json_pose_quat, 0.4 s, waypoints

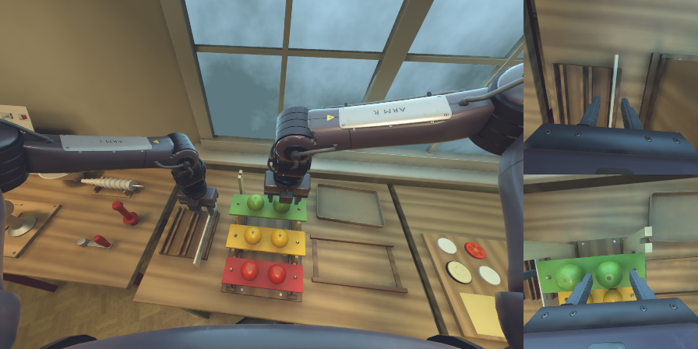R 462 -64 220, 18 -2 -98, -10 -100 0, 64. L 486 196 105, 0 0 -100, -13 -99 0, 36. Base. Head 0 50. Camera 135 1 727, 64 0 -77, 0 -100 0
{"right": {"position": [0.462, -0.064, 0.220], "rotation": [0.005, 0.995, -0.049, 0.090], "gripper": 0.064}, "left": {"position": [0.486, 0.196, 0.105], "rotation": [0.001, 0.998, -0.065, 0.000], "gripper": 0.036}, "base": [0.000, 0.000, 0.000], "head": [0.000, 0.873]}

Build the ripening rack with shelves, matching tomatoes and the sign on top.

{"right": {"position": [0.453, -0.135, 0.236], "rotation": [0.006, 0.995, -0.050, 0.089]}, "left": {"position": [0.485, 0.190, 0.100]}, "head": [0.002, 0.873]}
